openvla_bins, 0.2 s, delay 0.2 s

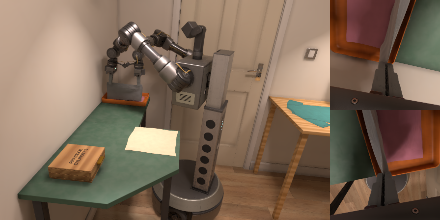R -184 -177 1614, -5 91 40, 7 -40 92, 2. L -383 -195 1621, -19 89 40, -7 40 -92, 2. Base. Camera 642, 7 -91 -40

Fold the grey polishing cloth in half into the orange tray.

128 132 134 128 128 128 3 128 132 134 128 128 128 4 128 128 128
